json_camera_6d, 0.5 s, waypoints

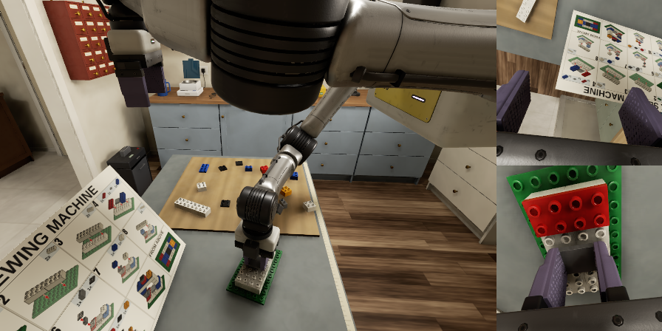R 21 235 601, 0 86 51, 92 19 -33, 31. L -191 -138 453, 0 87 50, 3 50 -86, 94. Base. Camera 549, 0 -87 -50
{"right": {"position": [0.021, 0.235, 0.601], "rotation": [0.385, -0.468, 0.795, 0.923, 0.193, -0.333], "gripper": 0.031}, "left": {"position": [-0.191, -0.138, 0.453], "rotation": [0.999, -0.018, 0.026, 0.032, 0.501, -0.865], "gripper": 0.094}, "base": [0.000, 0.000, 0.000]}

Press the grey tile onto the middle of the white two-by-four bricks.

{"right": {"position": [0.021, 0.235, 0.602], "rotation": [0.385, -0.469, 0.795, 0.923, 0.192, -0.334], "gripper": 0.000}, "left": {"position": [-0.191, -0.138, 0.453], "rotation": [0.999, -0.019, 0.026, 0.032, 0.501, -0.865], "gripper": 0.094}, "base": [0.000, 0.000, 0.000]}
